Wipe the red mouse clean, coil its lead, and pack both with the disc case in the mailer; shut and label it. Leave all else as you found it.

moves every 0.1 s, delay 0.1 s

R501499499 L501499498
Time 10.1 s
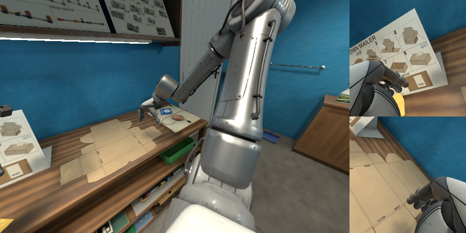C530 R465586384500600500410500544103t509490633i525612635m507613635r489613631e547484335 L366573310500600500590500456104t509510633i525388635m507387635r489387631e374550213 E435530

R501497498 L501497498
R501491498e498493502 L500492499e501493501
R500484498e498486503 L500484499e500485501
R501478499e498480502 L501477498e501480502
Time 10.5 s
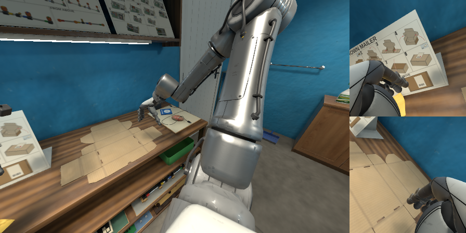C530 R465586384500600500410500544103t509490633i525612635m507613635r489613631e547484334 L366573310500600500590500456104t509510633i525388635m507387635r489387631e375550213 E435530

R501473499e496477498 L501473498e501477502
R501474498e497478499 L501475499e501478502
R501478498e497480502 L500478498e501480501
R500478499e497480502 L500478499e500480501
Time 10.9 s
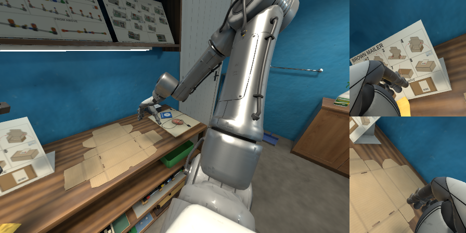C530 R465584384500600500410500544103t509490633i525612635m507613635r489613631e547484334 L366572310500600500590500456104t509510633i525388635m507387635r489387631e374550214 E435530

R500479499e498481503 L501479499e500481501
R501479498e498480502 L501479498e500481501
R501480498e498481503 L501480498e500481501
R501479499e498481503 L501479498e500480501
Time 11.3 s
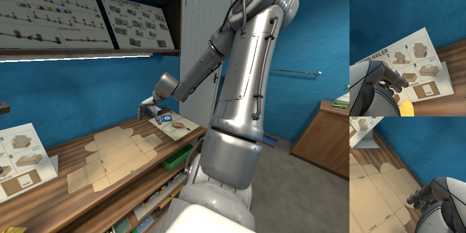C530 R465584384500600500410500544103t509490633i525612635m507613635r489613631e547484333 L366571309500600500590500456104t509510633i525388635m507387635r489387631e375550214 E435530

R501479499e498481503 L501479499e500480501
R501479499e498480503 L500479499e500481501
R501483498e499483507 L500484498e500483501
R500490498e499490507 L501491498e500490500
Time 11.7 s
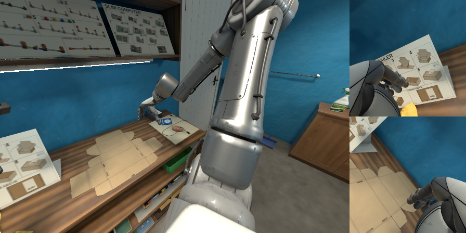C530 R465585384500600500410500544103t509490633i525612635m507613635r489613631e547484334 L366572310500600500590500456104t509510633i525388635m507387635r489387631e375550214 E435530

hold
hold
hold
R501498498
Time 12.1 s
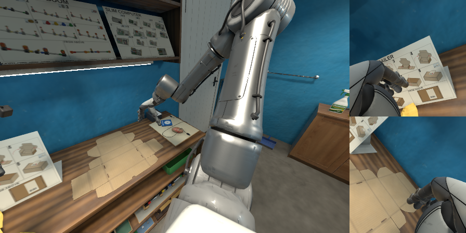C530 R465586384500600500410500544103t509490633i525612635m507613635r489613631e547484335 L366573309500600500590500456104t509510633i525388635m507387635r489387631e374550213 E435530

hold
L499499497
L495502493501501499500
L488507486502502497500
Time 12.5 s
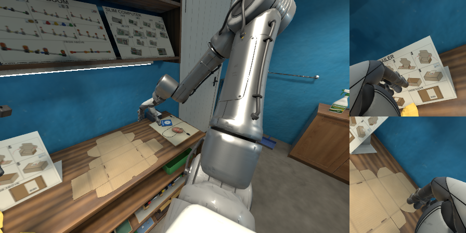C530 R465586384500600500410500544103t509490633i525612635m507613635r489613631e547484335 L366573309500600500590500456104t509510633i525388635m507387635r489387631e374550213 E435530

L480512477504502496500
L473517467506503495500
L468521457507504495500
L465525447507504495500
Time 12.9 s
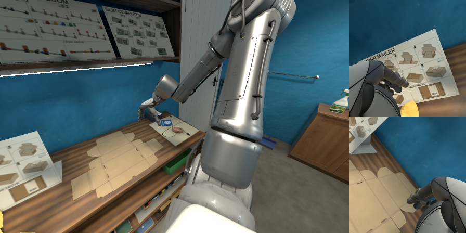C530 R465586384500600500410500544103t509490633i525612635m507613635r489613631e547484335 L357580299507600506588497452104t509510633i525388635m507387635r489387631e370556201 E435530

L465527437508504496500
L468529428508505498500
L472528422508505501500
L478526417506505503500
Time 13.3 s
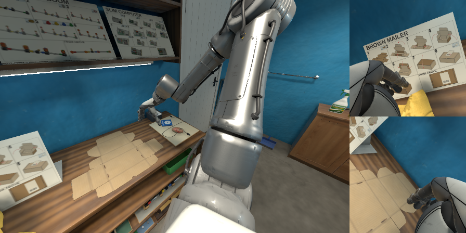C530 R465586384500600500410500544103t509490633i525612635m507613635r489613631e548484335 L342592272511598517584500446104t509510633i525388635m506387635r489387631e370570170 E435530

L487523416504505505500e530508414
L495518418503505507500
L503514423500506508500
L510510431498507508500
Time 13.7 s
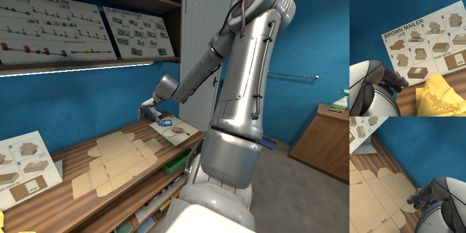C530 R465586384500600500410500544103t509490633i525612635m507613635r489613631e548484336 L336601238504597522579511440104t509510633i525388635m506387635r489387631e382574133 E435530

L515507442497508508500
L518504452496508508500
L519502462495508507500
L518501472495507505500e523476478
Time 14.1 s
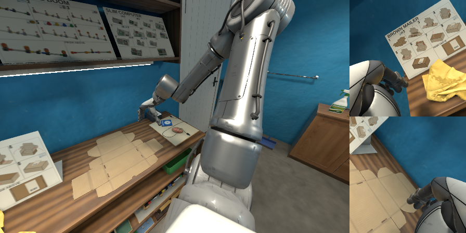C530 R465586384500600500410500544103t509490633i525612635m507613635r489613631e547484336 L342604214493598518570518430104t509510633i525388635m506387635r489387631e399565109 E435530

L515500481496506503500e517481486
L511500487497505502500e512487490
L506500493
L503499497
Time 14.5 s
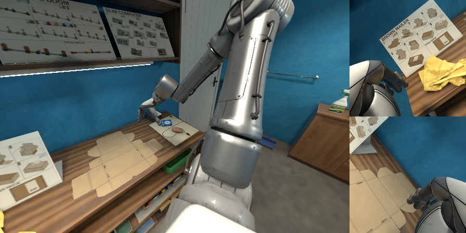C530 R465586384500600500410500544103t509490633i525612635m507613635r489613631e547484336 L347605206489598514562518424104t509510633i525388635m506387635r489387631e408556101 E435530

hold
hold
hold
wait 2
L502498499
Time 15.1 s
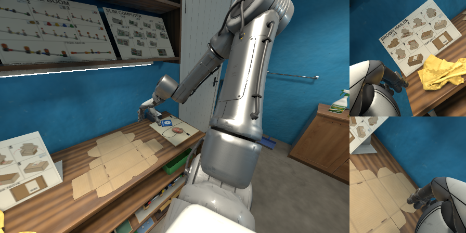C530 R465586384500600500410500544103t509490633i525612635m507613635r489613631e547484336 L347605206489599513563517424104t509510633i525388635m506387635r489387631e408555100 E435530

hold
hold
hold
R500500500
R497501500501499502500
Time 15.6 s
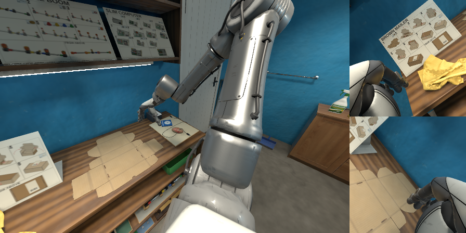C530 R465586384500600500410500544103t509490633i525612635m507613635r489613631e547484336 L348604206489599513563517424104t509510633i525388635m506387635r489387631e408555100 E435530

R492503501502498504500
R486505502502497505500
R480507502502496507500
R475509501503496508500
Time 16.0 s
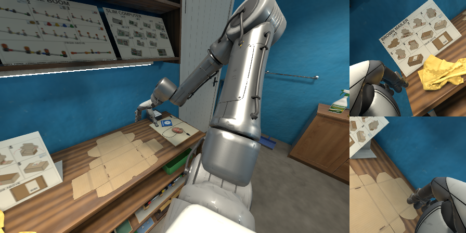C530 R460588385495600502409494540103t509490633i525612635m507613635r489613631e549489341 L347604206489599513563517424104t509510633i525388635m506387635r489387631e408555100 E435530

R471511499504496508500e512542534
R468513495503495507500e511551537
R468515489503494506500e507557538
R467515485503493505500e502560537
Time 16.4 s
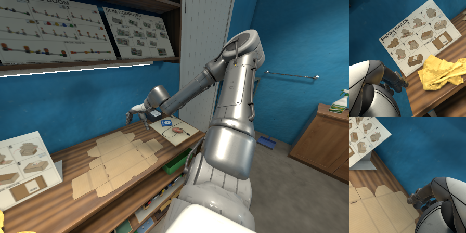C530 R446593384484599505407483533103t509490633i525612635m507613635r489613631e554504355 L348604206489599513563517424104t509510633i525388635m506387635r489387631e408554100 E435530

R466515479502492503500e495564536
R468515474500491501500e489565532
R471513470500490500500e484560526
R475511468500489499500e480553520
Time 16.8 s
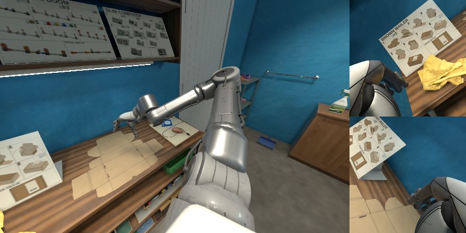C530 R432600375480598504404480522103t509490633i525612635m507613635r489613631e553530369 L348604206489599513563517424104t509510633i525388635m506387635r489387631e409555100 E435530

R479508468500488499500e478547515
R483506470500489499500e481541512
R488504475500491499500e483530508
R493502482500494499500e487522505
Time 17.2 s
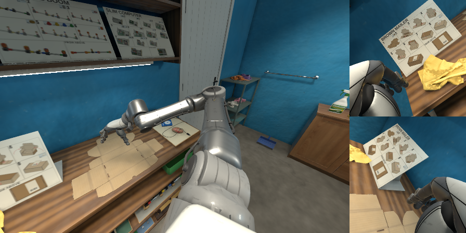C530 R423604363482598501402482506103t509490633i525612635m507613635r489613631e545551376 L348604206489599513563517424104t509510633i525388635m506387635r489387631e409555100 E435530

R497501490500497499500
R499499497500499500500
hold
hold
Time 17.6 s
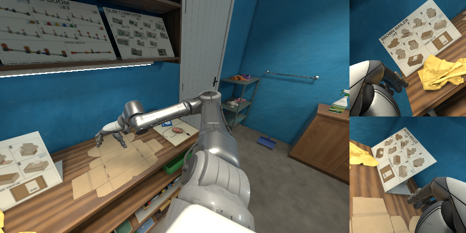C530 R421605359483599500401483501103t509490633i525612635m507613635r489613631e542556377 L348604206489599513563517424104t509510633i525388635m506387635r489387631e409555100 E435530

hold
hold
R502498499
hold
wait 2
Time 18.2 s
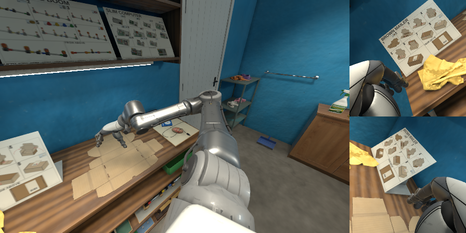C530 R421604359483599500401483502103t509490633i525612635m507613635r489613631e542556377 L348604206489599513563517424104t509510633i525388635m506387635r489387631e409555100 E435530

B501499498
B504492490
B508480476
R502501504 B513467462
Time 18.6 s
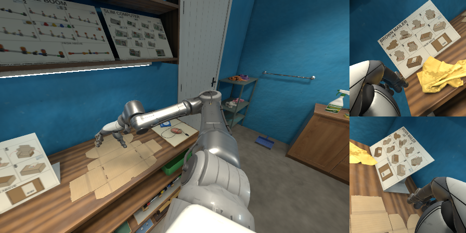C530 R421604360483599501401483501103t509490633i525612635m507613635r489613631e541556379 L348605206489598514563518424104t509510633i525388635m506387635r489387631e410555100 E435530

B517456450
B520448440
B522443434
B522442433
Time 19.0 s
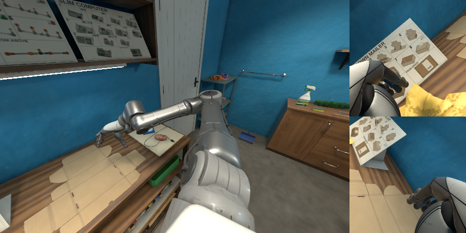C530 R422605360483599500401483502103t509490633i525612635m507613635r489613631e539555375 L348604206489599514563517424104t509510633i525388635m506387635r489387631e412555095 E435530

B521444434
B519448439
L502499498 B517456449
B513467461
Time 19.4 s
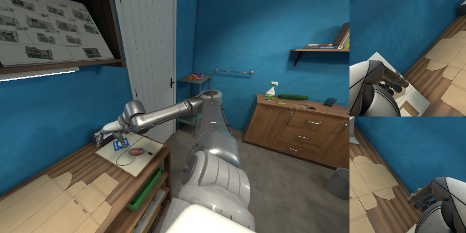C530 R422605359483599500401483502103t509490633i525612635m507613635r489613631e539555374 L348604205489599513563517424104t509510633i525388635m506387635r489387631e411554095 E435530

B509479475
B504491489
hold
hold
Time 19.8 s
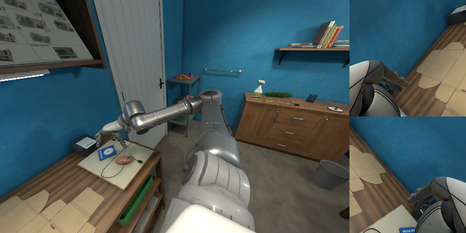C530 R421604358483599500402483502103t509490633i525612635m507613635r489613631e542555376 L348604205489599513563517424104t509510633i525388635m506387635r489387631e409554098 E435530

hold
hold
hold
hold
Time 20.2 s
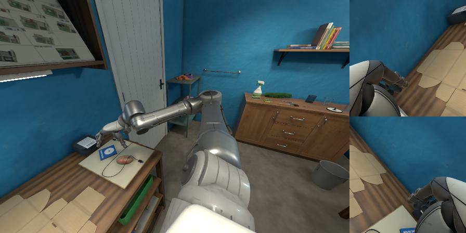C530 R421604359483599500401483502103t509490633i525612635m507613635r489613631e542555377 L348604206489599513563517424104t509510633i525388635m506387635r489387631e409555100 E435530

hold
hold
E509502
E530508
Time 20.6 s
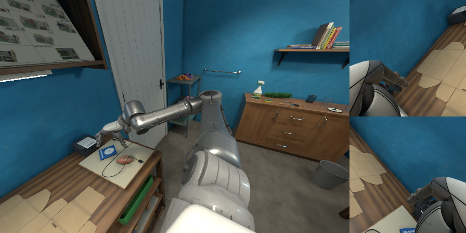C530 R422604359483599500401483502103t509490633i525612635m507613635r489613631e542555377 L348604206489599513563517424104t509510633i525388635m506387635r489387631e409555100 E435530

E562516
E596525
E624532
E643537
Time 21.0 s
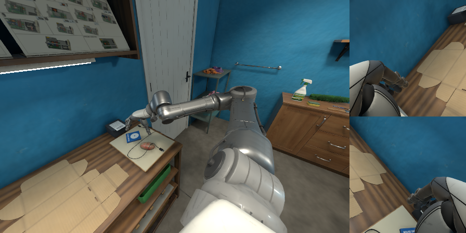C534 R460603375484599505406483528103t509490633i525612635m507613635r489613631e581554360 L347603248493599516540517410104t509510633i525388635m506387635r489387631e377553130 E451534

E649538
E643537
E625532
E597525
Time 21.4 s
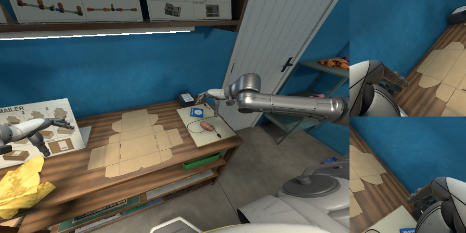C544 R553599371490599514440483578103t509490633i525612635m507613635r489613631e642550288 L387599333504599517480517404104t509510633i525388635m506387635r489387631e343550220 E487543

E561516
hold
hold
hold
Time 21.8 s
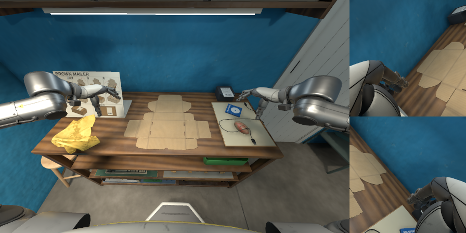C548 R589598352494599516463483591103t509490633i525612635m507613635r489613631e653549248 L419598360508599515455517413104t509510633i525388635m506387635r489387631e346548262 E502547

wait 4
Ri499500500m500496500
Ri497500500m499475496r499483501
Ri494500500m499446477r499454491
Ri493500499m500443458r500434460
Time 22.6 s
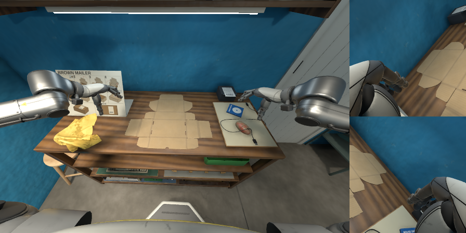C548 R590598352494599516463483591102t509490633i524612635m506605635r488610632e653549247 L420598360508599515454517413104t509510633i525388635m506387635r489387631e346548263 E503547

Rm501465454r501450443
Rm501487471r502479452
hold
Rm500498494
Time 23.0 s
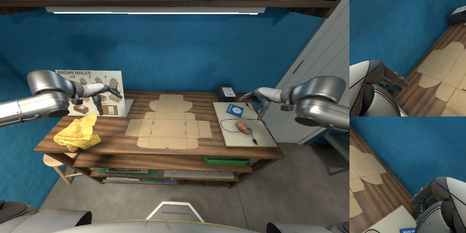C548 R590598352494599516463483591074t509490633i517612634m506549586r489543578e653549247 L420598360508599515454517413104t509510633i525388635m506387635r489387631e346548263 E503547

Rr500500498
hold
hold
hold
R502503498500497500500t500503500i499497501 L487501497504497498500e498489487
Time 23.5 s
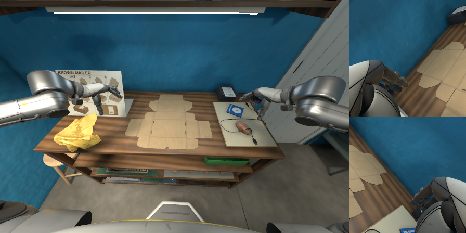C548 R590598352494599516463483591073t509490633i517612634m506547581r489544571e653549247 L420598360508599515454517413104t509510633i525388635m506387635r489387631e346548263 E503547

R505506496499494499500t501506501i499490502 L474503494508495497500e495480471
R506506494499492499500t501509500i499487501 L468504492510495496500e496482467
R505506494500492499500t501510500i500487500 L469505492510495496500e496493469
R506507496500492499500t502510500i501489497 L470507492510495496500e496509470
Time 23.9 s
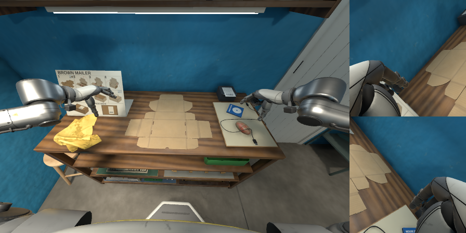C548 R591600351494599515456484589062t510496634i516603636m506547580r489544571e653547246 L411599360511596525460527413104t509510633i525388635m506387635r489387631e344541254 E503547

R506507497499492499500t502510498i501490494 L470507492510495496500e495528467
R506507496499492499500t502510494i500490491 L468506492510494496500e495544464
R507507495499492499500t503511491i500491491 L464506492510493496500
R509510494499489498500t502510490i500491494 L455511491510491496500
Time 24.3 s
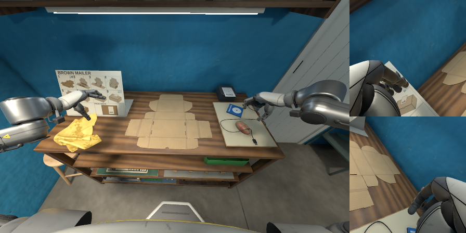C548 R594604349493599513446485583041t512510632i517588629m506547580r489544571e653544245 L398602358514591539468542415104t509510633i525388635m506387635r489387631e343551239 E503547

R511513493498486498500t502510494i501490498 L447516490507490497500
R512515493498485498500t502509497i500496499 L444523491497490500500
R512515493499485498500t501507500i500496500 L446527494487490502500
R512515493499485498500t501505500i500497500 L448529495482490503500
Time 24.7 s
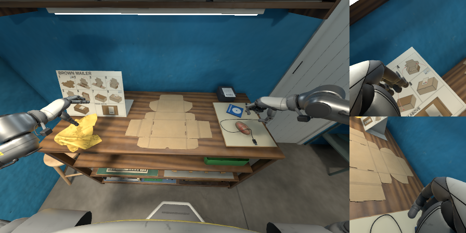C548 R598610347494599510431488571023t515522622i517577624m506547580r489544571e653544246 L378609355512587547481548415104t509510633i525388635m506387635r489387631e344564226 E503547

R512515493498485498500t499495502i500499500 L449529495481491503500
R512514493498484498500t499501500i501491498m500500498r500500499 L449529495481491503500
R512514492498484497500i500499500m500501500r500499500 L453526495483491503500
R511514492498485497500t501508498i501496499m500500499r500500499 L470513496490494503500
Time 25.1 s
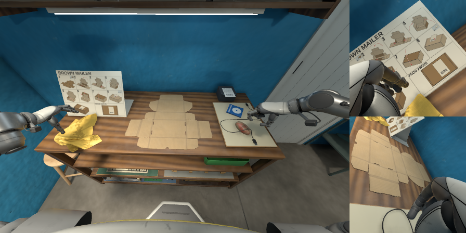C548 R603616344494600507416492554021t515523623i517574623m506547580r489544571e653548248 L355622352504597523492523403104t509510633i525388635m506387635r489387631e343543237 E503547

R511514492498485498500t501503499i500503501m500500501r500500501 L489502497
R512514492499484498500
R512514492499485498500
R512515493498485498500
